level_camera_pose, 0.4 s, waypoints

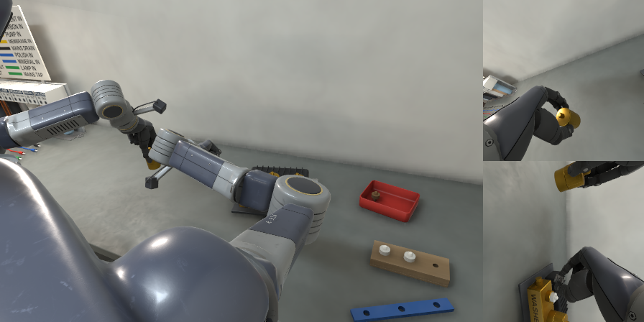R -114 467 724, 57 80 20, -30 -2 95, 6, tips 16 31 124, 16 59 126, 7 44 67, -10 42 60, -21 40 54. L -308 416 783, 1 100 0, 3 0 -100, 30, tips 16 -25 124, 24 -70 125, 6 -71 125, -10 -43 56, -22 -41 51. Base. Camera 594, -6 51 86, 99 11 0
R472617431557580520470498595006t500500500i500500500m500500500r500500500l500500500 L423604446501600500503500400030t500500500i500500500m500500500r500500500l500500500 B500500500

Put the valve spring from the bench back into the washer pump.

R482615432580553529467499594000t501508498i501493498 L423604446501600500503500400016t501486497i499508498m499506498l501500500
